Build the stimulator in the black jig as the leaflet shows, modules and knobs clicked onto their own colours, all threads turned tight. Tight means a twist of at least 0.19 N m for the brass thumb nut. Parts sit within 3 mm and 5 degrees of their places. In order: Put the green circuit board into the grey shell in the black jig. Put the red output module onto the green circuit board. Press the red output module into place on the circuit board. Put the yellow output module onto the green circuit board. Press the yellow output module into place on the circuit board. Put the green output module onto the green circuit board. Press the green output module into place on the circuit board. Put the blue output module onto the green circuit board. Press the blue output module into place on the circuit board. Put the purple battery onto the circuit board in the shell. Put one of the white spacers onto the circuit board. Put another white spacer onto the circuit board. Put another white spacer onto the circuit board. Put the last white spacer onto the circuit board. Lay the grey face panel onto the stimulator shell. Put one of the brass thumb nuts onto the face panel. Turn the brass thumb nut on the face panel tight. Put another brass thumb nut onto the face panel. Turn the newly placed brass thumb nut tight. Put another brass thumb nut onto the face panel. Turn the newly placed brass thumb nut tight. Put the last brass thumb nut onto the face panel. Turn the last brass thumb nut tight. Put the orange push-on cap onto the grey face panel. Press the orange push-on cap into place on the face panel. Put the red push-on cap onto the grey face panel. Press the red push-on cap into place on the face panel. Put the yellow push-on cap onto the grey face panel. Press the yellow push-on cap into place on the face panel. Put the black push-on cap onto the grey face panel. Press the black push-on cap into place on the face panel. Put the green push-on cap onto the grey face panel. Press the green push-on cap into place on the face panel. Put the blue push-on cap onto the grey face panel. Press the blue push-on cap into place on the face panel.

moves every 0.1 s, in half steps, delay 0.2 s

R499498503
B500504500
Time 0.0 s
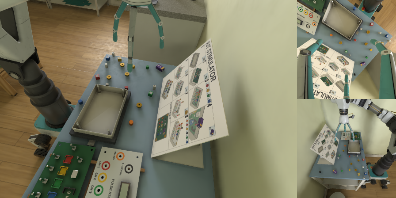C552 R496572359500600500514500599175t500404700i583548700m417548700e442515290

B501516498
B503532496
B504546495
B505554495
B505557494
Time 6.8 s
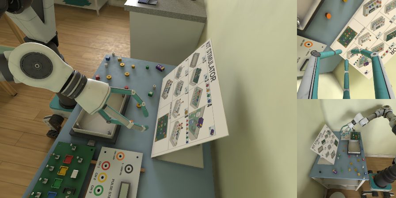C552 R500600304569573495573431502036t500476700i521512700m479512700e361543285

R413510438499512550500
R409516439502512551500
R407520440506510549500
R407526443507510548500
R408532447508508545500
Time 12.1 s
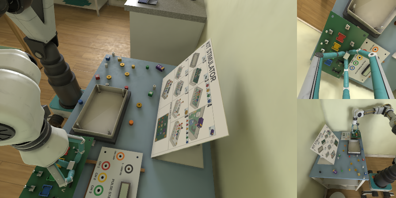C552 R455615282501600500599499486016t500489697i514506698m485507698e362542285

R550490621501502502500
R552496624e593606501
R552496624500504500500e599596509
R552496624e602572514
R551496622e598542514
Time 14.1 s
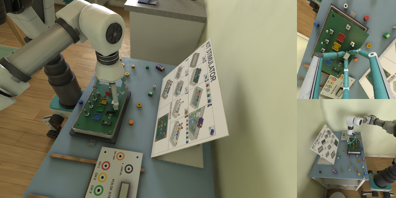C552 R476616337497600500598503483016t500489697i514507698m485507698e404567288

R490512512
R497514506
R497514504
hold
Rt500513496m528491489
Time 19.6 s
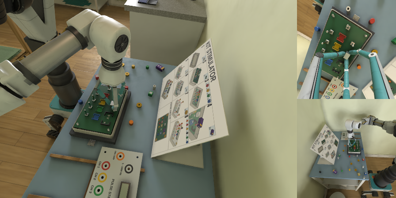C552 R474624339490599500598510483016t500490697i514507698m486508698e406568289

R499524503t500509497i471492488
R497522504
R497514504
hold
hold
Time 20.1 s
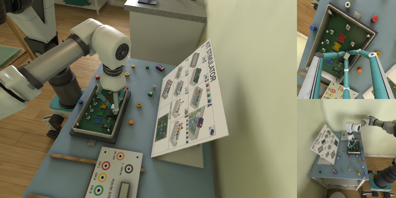C552 R474629339490599500598510483016t500489697i514507698m486508698e405570289

R498502501
Ri471493489
hold
R499496503
hold
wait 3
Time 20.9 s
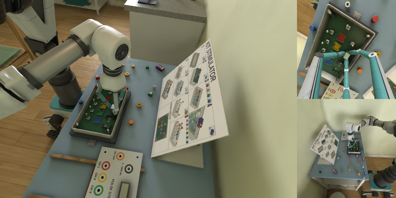C552 R474629339490600500598510483016t500489697i514507698m485508698e405570289

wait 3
Rt500506498i480494493m521494492
R499500503t500502499i494498498m506498498
R499502503t500499500i501500500m499500500
Rt500499500i501501500m499501500
Rt500498500i501501500m499501500
Rt500498500i501502500m499502500
Rt500497500i502502500m498502500
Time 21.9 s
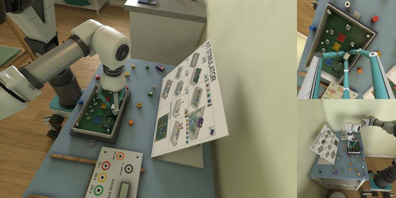C552 R474630340490599500598510483021t500487697i517508698m483508699e405570289

hold
Rt500496500
R497498504t500496501
hold
hold
hold
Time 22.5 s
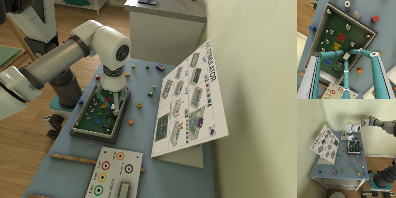C552 R474630340490599500598510483028t500481698i518510698m481510699e405570289

Ri500500501
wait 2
R498498501i501501501
R498500501
Re496496500
Ri501501500
Re495490503
Re493486504
Re491480505
Re491478505
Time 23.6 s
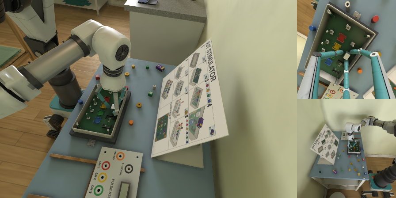C552 R474630340490599500598510483028t500481698i519510699m481510699e405568290

Re491476505
Re492474506
Re490470507
Re490468507
Re490466507
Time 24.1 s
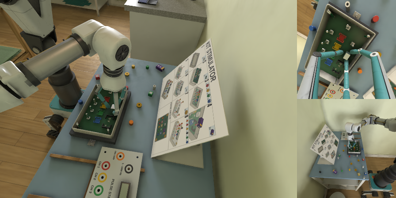C552 R474630340490599500598510483028t500481698i518510698m481510699e404563291

R499502503e490466507
Re491466509
Re491464509
Ri501502501e493462508
R498500501e493464508
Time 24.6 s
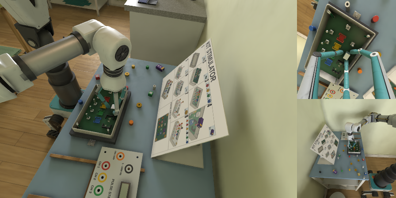C552 R474630340490599500598510483028t500481698i518510698m481510699e402556293

Re495466507
Re495468507
Re496468509
Ri501502502e496466509
Re497466511
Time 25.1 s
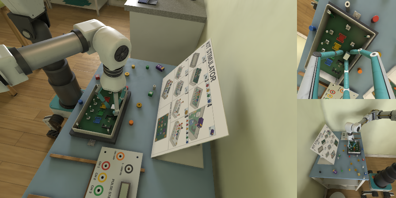C552 R474630340490599500598510483028t500481698i518510698m481510699e402549295

Ri502502502e498464510
Re498466510
Re498466510
Ri503502501e498466510
R496500502e500468509
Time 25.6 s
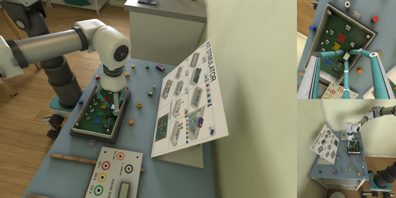C552 R474630340490599500598510483028t500481698i517510699m481510699e402541297

Re500474509
Re501478506
Ri503502501e501482506
R499498503e500486504
Re500488504
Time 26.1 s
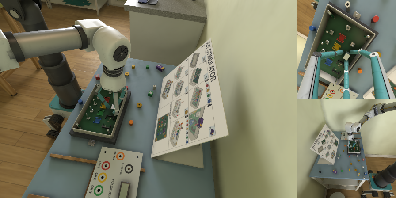C552 R474630340490599500598510483028t500481698i518510699m481510699e402536298

R499498503
Ri503502501
hold
Ri503502501
hold
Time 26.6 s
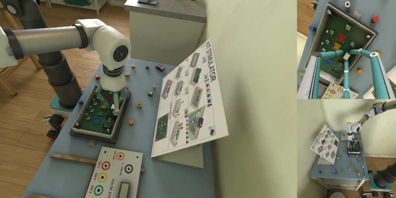C552 R474630340490599500598510483028t500481698i518510699m481510699e402534299

hold
R496476502499496489500t500498500i505503501m499501500
R494454506499494480500t500497501i505503502m499501501
R483424520499486480500t500497501i503502501
R471412544501480488500t500498501i499500500m499501501
R456430580500474496500t500498500i498499499
R442460610500470500500i498499499
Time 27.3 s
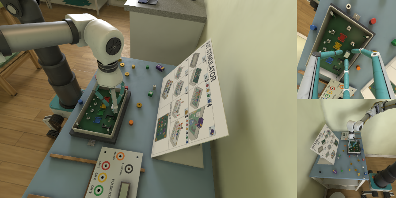C552 R473623341499600499599501488035t500478699i523513700m480511699e396530295

R430484629500466500500t500499500
R427494636500464500500e522528520
R425496637500464500500
R425498637500464500500
R426502634501466502500
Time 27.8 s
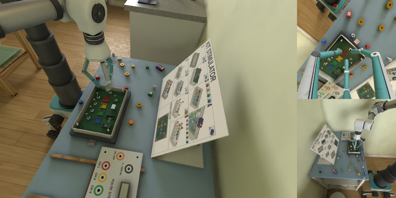C552 R461616364500600499599500510035t500476699i521512699m480512700e400535298

R430510625501468502500
R447534596501474502500
R466556561500480500500
R484562529500486500500
R492554511500490500500
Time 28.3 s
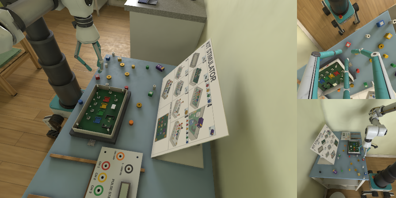C552 R447619388500600499595501532035t500476699i521512699m480512700e407546308

R496534505
hold
hold
hold
hold
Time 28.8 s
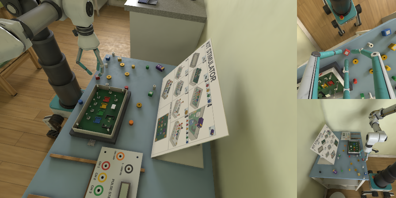C552 R446628390500600499593501538035t500476699i521512699m480512700e406549310

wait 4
R500512500502498499500
R500524500502496499500
R500532500e491500496
R498530501e495500498
R499520503
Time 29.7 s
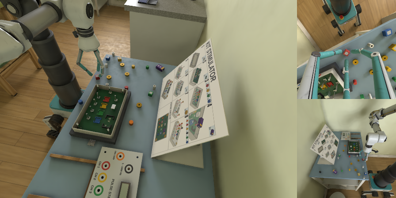C552 R446631390500600500592500539035t500476699i521512699m480512700e405549309

hold
hold
Rt500502500i498499500m503498500
Rt500508500i493496500m505497500
Rt500505500i492495500
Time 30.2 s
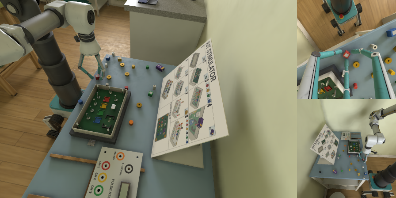C552 R446634390500600500592500539034t500476699i521512699m480511700e405550310

Rt500505500i496498500m505497500
Rt500501500m501499500
Rt500505499i495498498m507497498
Rt500509497i488494496m512493495
Rt500511496i486492494m515492494
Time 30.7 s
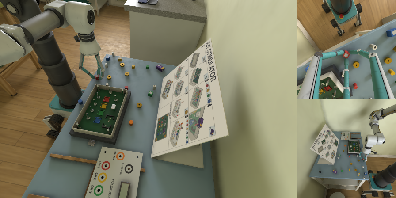C552 R446634390500600500592500539022t500483699i515509699m485508700e405550310

Ri486492495
Ri486492495
Rm515492494
Ri485492494
Rt500509497m516492494
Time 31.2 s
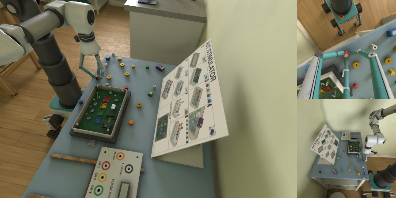C552 R446634390500600500592500539018t500486698i514508699m486508699e405550310

Ri484492494
hold
R498486501500496500500t500510497
R498462501500488500500
R507434487500472500500
R520408460500452500500
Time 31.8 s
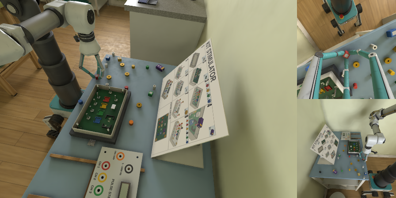C552 R446632390500600500591500541018t500486698i514507699m486508699e405549309

R536408427500434500500
R550426394500420500500
R558458374500412500500
R564482364500410500500
R561506371500418500500i483493494
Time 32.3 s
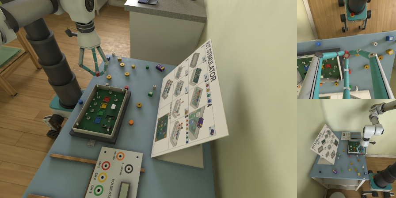C552 R454617374500600501564499577018t500486698i514507699m486508699e403533299

R554524388498430501500
R538538419497448499500
R522544452497464499500
R509536479499478498500
R503522494
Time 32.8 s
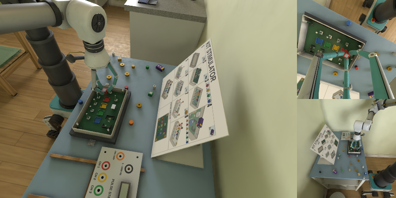C552 R464622353499600500522500598018t500486698i514508699m486508699e398526294

hold
hold
Rt500509497m517492494
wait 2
R496500502504498500500
R496504502506496499500
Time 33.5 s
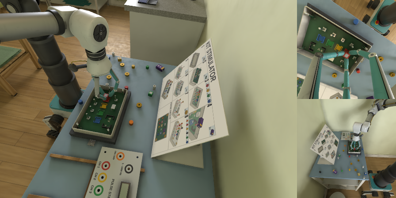C552 R465625352500600500517500598018t500486698i514508699m486508699e398527295

R496508502
R498512501
R498514501
R499512503t500507498i487494496m513495496
R497508504t500502500i496498499m505498499
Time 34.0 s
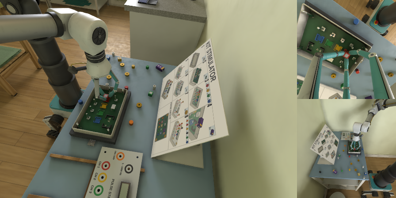C552 R465627352500600503516497599018t500486698i514508699m486508699e397527294

Rt500499500i501500500m499500500
Rt500499500i501501500m499500500
Rt500498500i501501500m498501500
Rt500498500i502501500
Rt500497500i502502500m498502500
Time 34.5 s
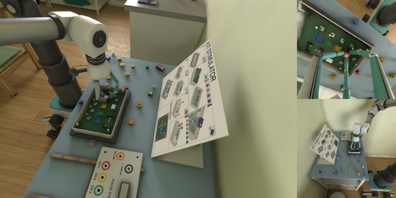C552 R465629352500600503516497599022t500484698i516509699m484508699e397527295

Ri502501500
Rt500497500i502501500m498502500
Rt500497501
Rt500497501
Ri501501500
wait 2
R499486503497500499500e504490498
R497476504494500501500t500503500i498499500m502499500
R497470504t500505500i497498500m504498500
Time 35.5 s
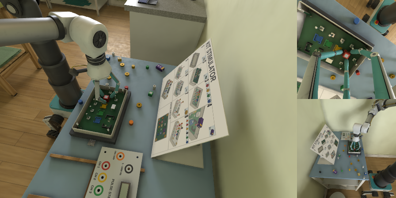C552 R465629352500600503516497599031t500478699i519511699m481511699e397527295

R498472505i497498500
R499482503t500505500i497498500m504497500
Rt500505500i497498500m504497500
R499500503t500505500i497498500m504497500
R499508503t500505500i497498500m504498500
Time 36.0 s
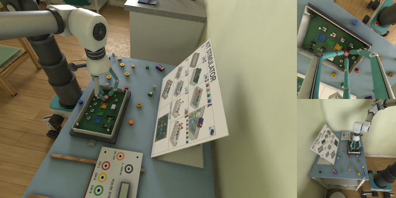C552 R464624352500600500516500599021t500485699i516509699m486508699e398525294

R497516504t500505500i497498500m504498500
R496522505t500505500i497498500m504498500
R495526503t500505500i497498500m504498500
R493532504t500500499i500501500
R493532504
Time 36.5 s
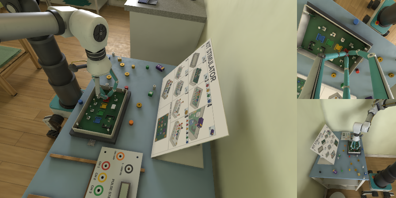C552 R465626352500600500516500599010t500491700i512506699m490506699e399526295

hold
Rt500499501m502500502
Rt500498501i501501501
hold
hold
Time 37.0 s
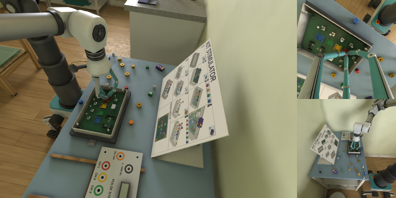C552 R465626352501600500516500599010t500489699i512507699m491504698e398527295

R496510502t500492501i504503500m492507502
R497490504i502502500m492507503
R499470512499498503500t500486502i506504500m485512503
R502450529498494501500t500491501i505503500m483513504
R504448572498490501500t500496500m492505500
R504460615500486500500t500501499m501499499e565516533
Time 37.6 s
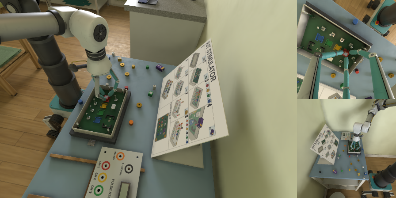C552 R465624353500600500515500599031t500477700i517510700m481512700e399526295

R508476647500482500500m504497499e586532552
R508488661500478500500t500501500e596540567
R509494667500476500500e602544582
R507496668500476500500m501499500
R509498667500476500500
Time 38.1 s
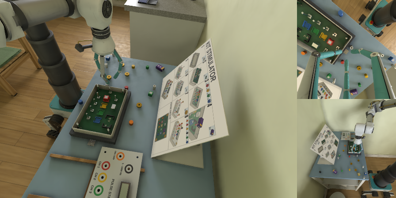C552 R466618378500600500504500600035t500476699i520512700m479513700e417532306

R509498667500476500500
R509500667500476500500
R508504661500478500500
R506522639500482500500
R503540609502486499500
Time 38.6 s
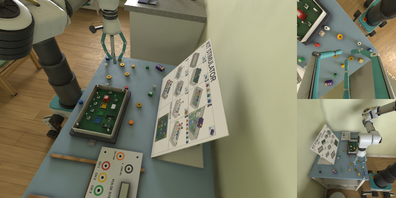C552 R469618412499600500486500599035t500476700i520512700m480512699e437541331

R501552570502490499500
R498550535502492499500
R500534513
hold
hold
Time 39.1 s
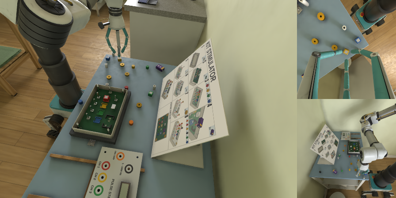C552 R469626430499600500478500597035t500476700i520512700m480512700e441546343

hold
hold
R497512499499494498500
R498524496499488498500
R498532496
R499530498
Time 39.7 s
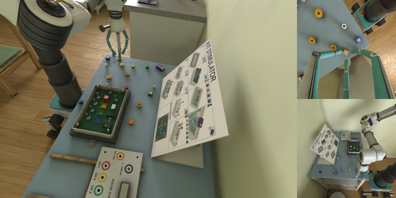C552 R469629430500600500475500597035t500476700i520512700m480512699e441547344

R498520501
R498510501500498500500
R499502503
Rt500503500i497498500m502499500
Rt500505500i495497500m504497500
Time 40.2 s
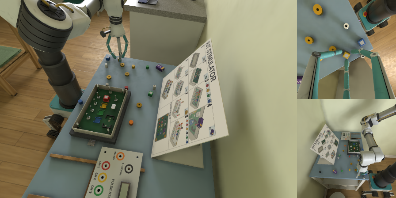C552 R469634429500600500471500596035t500476700i520512700m480512700e440549344

Rt500505500m504497500
Rt500505500i495497500m504497500
Rt500505500m504498500
Rt500503499i496498499m504498499
Rt500506497i491495496m509495496
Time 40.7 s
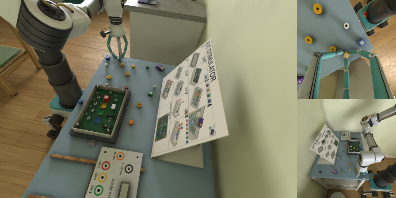C552 R470634429500600500471500596022t500483700i515509700m484509700e440549344

Rt500510496i484491494m515492494
Rt500512496i483491493m517491493
hold
Rt500510497
hold
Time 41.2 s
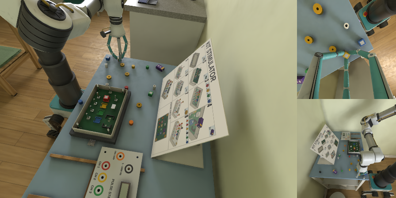C552 R470634429500600500471500596017t500486698i513507699m485507699e440549344

hold
R498474501500502500500e507484492
R497446495500506500500
R496416466500510500500
R493404431500514500500
R490418390500518500500
R486442363500520500500
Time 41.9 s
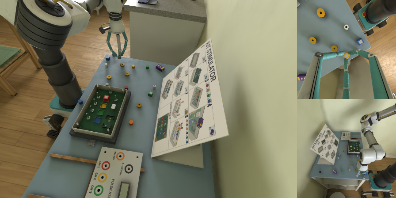C552 R469625426500600500475500597017t500486698i513507699m485507699e440543338

R484470346498522501500
R485486338498524501500i483492493m517493494
R486494336498526501500
R484498337498526501500e393450391
R484498337498524501500
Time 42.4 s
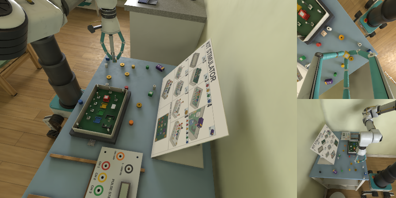C552 R467616397500600500490500599017t500486698i513507699m485507699e424535313

R485498338498524501500
R485500338498524501500
R485508343498522501500
R487520360497518499500
R489532384499514498500
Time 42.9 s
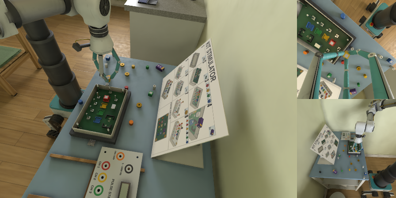C552 R464616363500600500508500600017t500486698i513507699m486508699e402525295

R492540425499510498500
R494542458
R497530486
R498516496498502501500
hold
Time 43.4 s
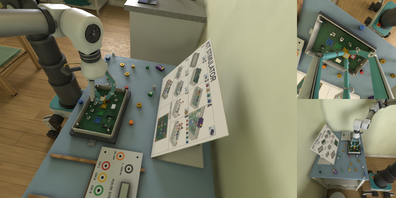C552 R463624343500600500516500599017t500486698i513507699m486508699e393523292

hold
hold
R499502503504500498500
R501506502507498496500
R500510500
R498510501t500509497i482493493
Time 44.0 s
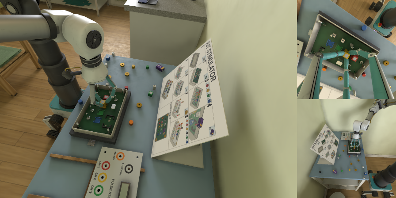C552 R463626343500600500517500599017t500486698i513507699m486508699e392523292

R498512501
R496512502501500502500t500507498i487495495m513495496
Rt500502500i496498499m505498499
R499504503t500499500i501500500m499500500
R499500503t500499500i501500500m499501500
